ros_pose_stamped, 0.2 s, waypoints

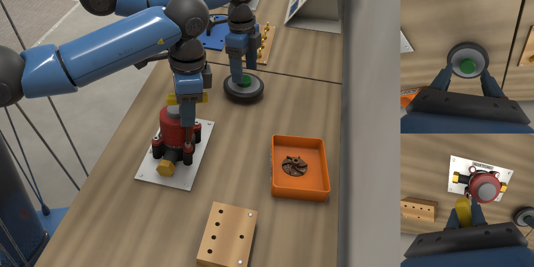R 448 107 152, -1 0 -100, -48 88 0, 22. L 488 411 72, 16 -3 -99, 22 98 0, 66. Base. Camera 692 -474 711, -25 67 -70, 93 36 2
right_pose: {position: {x: 0.4478, y: 0.1073, z: 0.1518}, orientation: {x: 0.246, y: -0.969, z: 0.000, w: 0.004}}
right_gripper: {position: 0.0215}
left_pose: {position: {x: 0.4884, y: 0.4115, z: 0.0724}, orientation: {x: 0.109, y: 0.991, z: -0.008, w: 0.079}}
left_gripper: {position: 0.0660}
base: {forward: 0.0000, left: 0.0000, turn_left: 0.000}

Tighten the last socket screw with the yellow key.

right_pose: {position: {x: 0.4488, y: 0.1078, z: 0.1496}, orientation: {x: -0.191, y: -0.982, z: 0.003, w: 0.001}}
right_gripper: {position: 0.0000}
left_pose: {position: {x: 0.4890, y: 0.4114, z: 0.0727}, orientation: {x: 0.108, y: 0.991, z: -0.009, w: 0.078}}
base: {forward: -0.0003, left: 0.0006, turn_left: 0.000}
